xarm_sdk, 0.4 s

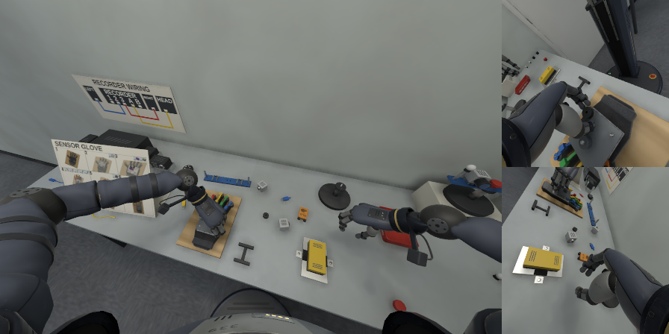R 340 -329 144, 0 0 -100, 64 77 -1, 30, tips 15 24 125, 24 70 125, 7 70 125, -10 40 66, -21 39 60. L 380 141 67, 0 1 -100, 65 76 1, 31, tips 15 -24 124, 23 -69 125, 6 -69 126, -10 -40 65, -21 -39 60. Base. Head 0 48. Camera 129 0 690, 67 0 -74, 0 -100 0
right.set_servo_cartesian([340.4, -329.0, 143.6, -179.7, 0.0, 139.9])
right.set_gripper_position(267)
right.move_thumb(15.3, 24.4, 124.5)
right.move_index(24.1, 69.6, 125.4)
right.move_middle(6.6, 69.6, 125.4)
right.move_ring(-9.9, 40.3, 65.7)
right.move_little(-21.2, 39.0, 59.8)
left.set_servo_cartesian([379.9, 141.1, 66.7, 179.5, -0.3, 139.2])
left.set_gripper_position(271)
left.move_thumb(15.0, -23.7, 124.4)
left.move_index(23.4, -69.2, 125.2)
left.move_middle(6.3, -69.5, 125.5)
left.move_ring(-9.8, -40.0, 65.3)
left.move_little(-21.1, -39.4, 59.7)
base.move(0.0, 0.0, 0.0)
head.move(0.0, 47.9)

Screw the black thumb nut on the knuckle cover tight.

right.set_servo_cartesian([340.1, -329.1, 143.4, -179.7, 0.0, 139.9])
right.set_gripper_position(269)
right.move_thumb(15.5, 24.0, 124.6)
right.move_index(24.1, 68.8, 125.4)
right.move_ring(-10.0, 40.3, 65.3)
right.move_little(-21.5, 39.7, 59.0)
left.set_servo_cartesian([380.0, 141.5, 66.3, 179.5, 0.1, 182.5])
left.move_thumb(15.1, -23.8, 124.4)
left.move_index(23.4, -69.3, 125.1)
left.move_middle(6.4, -69.6, 125.6)
left.move_ring(-9.8, -40.0, 66.1)
left.move_little(-20.9, -39.4, 59.8)
